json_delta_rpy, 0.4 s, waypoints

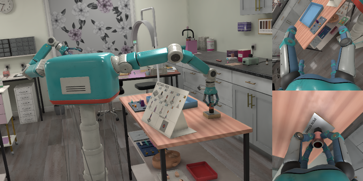R 200 -797 83, 1 -1 -100, 22 -98 1, 23, tips 0 -18 122, 19 0 121, 0 19 122, -18 0 121. L 389 222 433, 9 -76 -64, -96 -23 14, 126, tips 0 73 123, 73 0 123, 0 -73 123, -73 0 123. Base. Camera -1762 -783 658, 95 24 -22, 22 -97 -9

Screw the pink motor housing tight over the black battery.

{"right": {"position": {"x": 2.0, "y": 1.3, "z": -3.8}, "grip": 0.07, "thumb": {"thumb_x": 0.0, "thumb_y": 20.0, "thumb_z": -11.5}, "index": {"index_x": -28.0, "index_y": 0.0, "index_z": -17.5}, "middle": {"middle_x": 0.0, "middle_y": -30.0, "middle_z": -20.0}, "ring": {"ring_x": 27.0, "ring_y": 0.0, "ring_z": -16.5}}, "left": {"position": {"x": 0.0, "y": 0.2, "z": 0.0}}, "base": {"forward": -0.1, "left": 0.0, "turn_left": 0.0}}
